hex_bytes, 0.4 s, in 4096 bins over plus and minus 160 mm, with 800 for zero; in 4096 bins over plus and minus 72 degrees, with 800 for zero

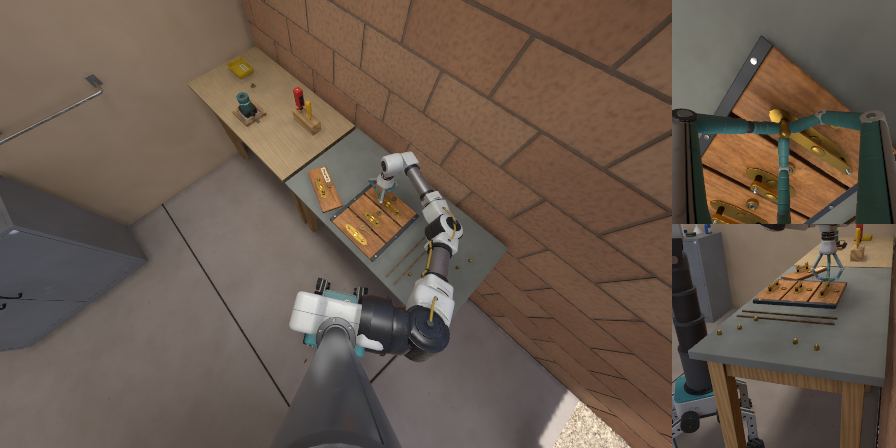R 236 1095 584, 0 100 0, 77 -1 -64, 11, tips 0 -11 166, 11 7 167, -10 6 167. Base. Camera 1125, 0 93 36, 100 0 0

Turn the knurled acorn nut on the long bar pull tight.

8058028028077F7D9FFFF800800800800800800800800800800800800
